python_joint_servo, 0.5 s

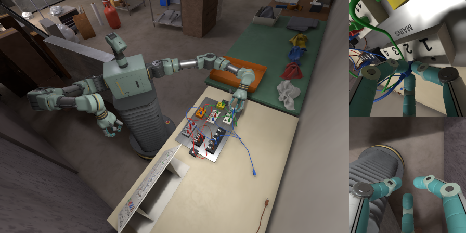R joints 126 30 -104 104 -93 106 -54, 436 -120 228, 0 0 -100, 0 -100 0, 23, tips 0 -19 146, 17 9 147, -17 10 147. L joints 88 86 -91 56 -77 94 66, 429 639 71, 45 -46 -76, -48 60 -64, 9, tips 0 15 147, 12 0 144, -10 -2 143. Torso joints 266. Base. Camera 984 157 947, -59 8 -80, 26 96 -10
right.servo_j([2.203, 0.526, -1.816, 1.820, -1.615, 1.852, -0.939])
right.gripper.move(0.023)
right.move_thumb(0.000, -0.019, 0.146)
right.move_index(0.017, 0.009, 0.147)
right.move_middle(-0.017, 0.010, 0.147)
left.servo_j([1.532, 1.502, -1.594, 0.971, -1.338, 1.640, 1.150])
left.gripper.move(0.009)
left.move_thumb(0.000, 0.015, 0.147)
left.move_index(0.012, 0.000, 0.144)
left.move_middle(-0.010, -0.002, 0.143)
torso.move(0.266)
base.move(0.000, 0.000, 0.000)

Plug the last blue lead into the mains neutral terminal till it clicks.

right.servo_j([2.203, 0.522, -1.817, 1.816, -1.615, 1.853, -0.940])
left.servo_j([1.512, 1.494, -1.602, 0.955, -1.314, 1.627, 1.134])
left.gripper.move(0.000)
left.move_thumb(0.000, 0.016, 0.146)
left.move_index(-0.004, 0.000, 0.136)
left.move_middle(0.004, 0.001, 0.135)
